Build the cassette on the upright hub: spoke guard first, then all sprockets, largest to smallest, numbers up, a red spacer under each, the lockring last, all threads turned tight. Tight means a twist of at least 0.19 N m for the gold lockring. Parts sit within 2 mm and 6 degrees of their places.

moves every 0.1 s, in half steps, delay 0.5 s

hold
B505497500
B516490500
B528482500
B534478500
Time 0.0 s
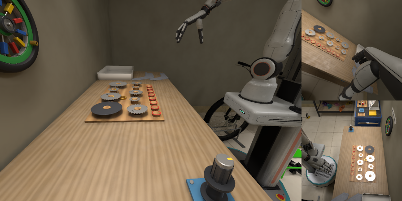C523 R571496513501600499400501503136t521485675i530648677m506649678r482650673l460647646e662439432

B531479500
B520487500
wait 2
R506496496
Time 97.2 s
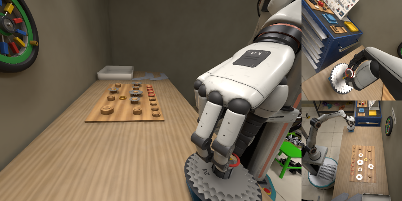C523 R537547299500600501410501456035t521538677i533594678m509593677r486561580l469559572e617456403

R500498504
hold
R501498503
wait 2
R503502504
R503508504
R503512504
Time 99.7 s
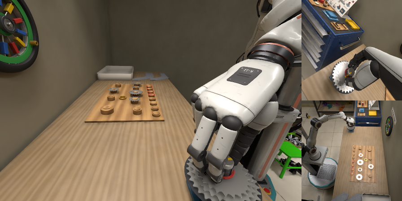C523 R537554299500600501410500455040t522535677i534597678m509595678r486561580l469559572e616456402

Ri500506500
Rr500500503l500500502
R501492503r500500503l501501502
R501480503
R500464504r500501502l500501502
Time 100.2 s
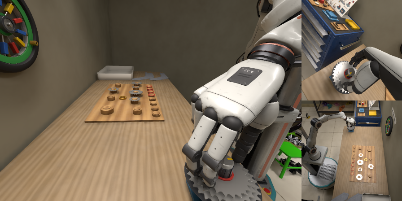C523 R537554299500600501410500455081t522515677i534618678m509618678r486557588l469556579e616456402

R501446507
R494442526
R476458564
R462482599500502500500
R455498618500504500500
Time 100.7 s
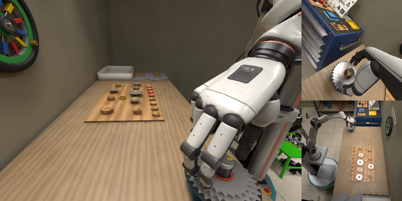C523 R537552299500600500410500455094t522509676i534624678m509624678r486556593l470555583e616456402

R455508623500504500500
R454514624501506498500
R453514626501506498500
R453512628500506500500
R454512624
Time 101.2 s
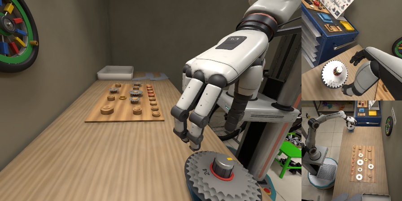C523 R532542312500600500410500456094t522509676i534624678m509624678r486557594l469555584e618450412

R454514624502506501500
R453514624502506501500
R454514624502506501500
R453514626502506501500
R453514626502506501500
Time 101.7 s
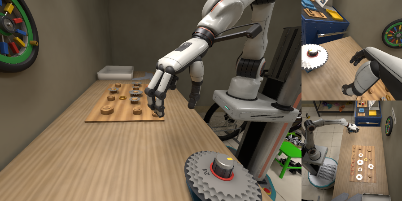C523 R520545346501600499408500460094t522509676i534624678m509624678r486557594l469555585e621444428

R453514626502506501500
R454514624502506501500
R453514626502506501500
R453514626502506501500
R456514625504506502500
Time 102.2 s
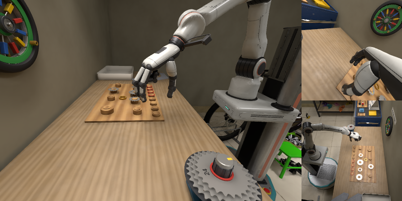C523 R507550379500600499407500464094t522509676i534624678m509624678r486557594l469555585e621442437

R454514629504506502500
R456516621
R458518611501504503500
R464522598501506503500
R475530577
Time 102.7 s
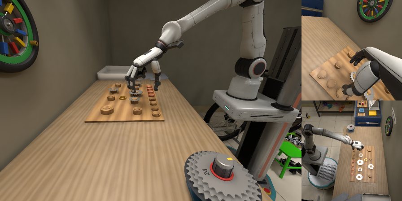C523 R494554413501600498405500469094t522509676i534624678m509624678r486557594l469555585e616443443

R484534548
R493530523
R499522506
R503510499502502501500
hold
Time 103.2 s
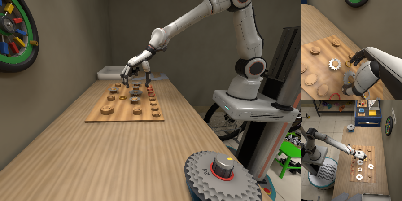C523 R483559444500600498404499474094t522509676i534624678m509624678r486557594l469555585e605448451

hold
hold
hold
hold
R503498499
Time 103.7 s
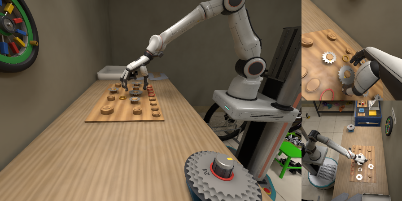C523 R480566451500600499403499475094t522509676i534624678m509624678r486557594l469555585e600451453

hold
R503498499
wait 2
R502510501
R502520501
R502524501
R500516500
R503512499
R503506499
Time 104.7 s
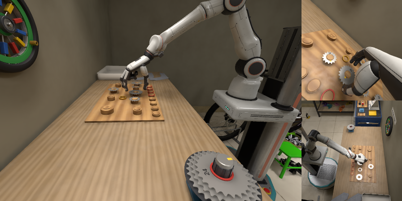C523 R480566451500600499403499475094t522509676i534624678m509624678r486557594l469555585e600450453

hold
hold
Rt499505500i500497500m500497500
Rt499507500i500495500m500495500
Ri500495500m500495500
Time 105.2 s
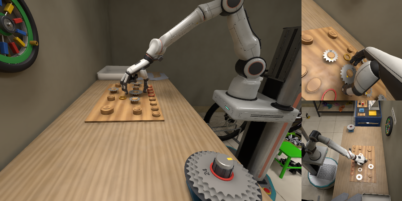C523 R480571450500600499403499475094t522509676i534624678m509624678r486557594l469555585e598452453

Rt500506500i500495500m500495500
Ri500495500m500495500
Rt500501500i500499500m500499500
Rt500505500i500499500m500499500r500500498l501500499
Rt501508500i499498500m500498500r500500496l501501496
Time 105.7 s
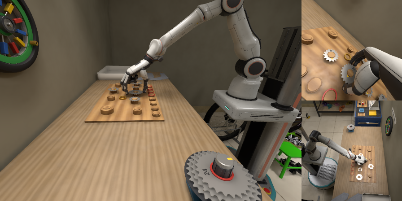C523 R480572450500600499403499475085t521514676i534620678m509621678r486557594l469555585e598452453

Rr500500496
Ri499496500m500496499r500500496l501501496
Rt500507500i500496500r500500496l501501497
Rr500500496l501501497
Rr500501496l500501497
R502496501r500501496l500501497
R502486501
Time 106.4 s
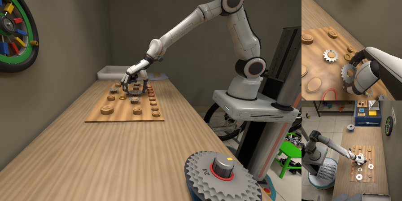C523 R480572450500600499403499475081t521516676i534618678m509619678r486557591l470556581e598452453

R503470499r499501497l500501497
R506452492500498500500
R510440478m500497500r499502498
R523442447500498500500
R535452417500496500500
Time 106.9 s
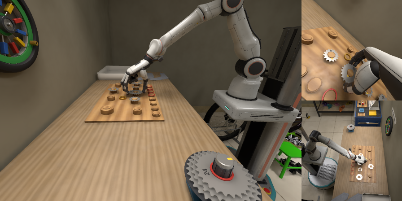C523 R480571450500600499403499475081t521516677i534618678m509618678r486558585l470558576e598452453

R544468393
R547478383500496500500
R549484377
R549484377500496500500
R549484377498496499500
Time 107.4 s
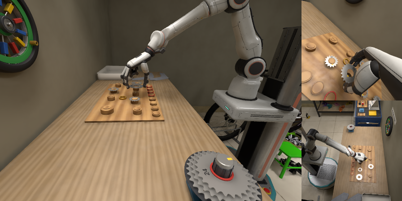C523 R483559445499600499403499474081t521516677i534618678m509618678r486560581l469559573e605448451

R548484379498496499500
R550486380498496499500
R550484380498496499500
R552484376496496498500
R548484379496496498500
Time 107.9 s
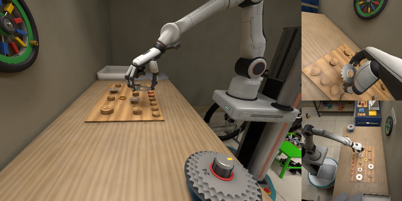C523 R495554413499600500404499471081t521516677i534618678m509618678r486560581l469559573e617443443

R548484379498496499500
R550486380498496499500
R551484378498494499500
R549484382
R550484380498496499500
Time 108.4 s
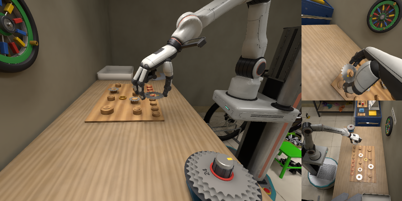C523 R507550380499600500405499467081t521516677i534618678m509618678r486560581l469559573e622442437

R550486380498496499500
R550486380498496499500
R549488382498496499500
R546492389497496501500
R540498402497496501500
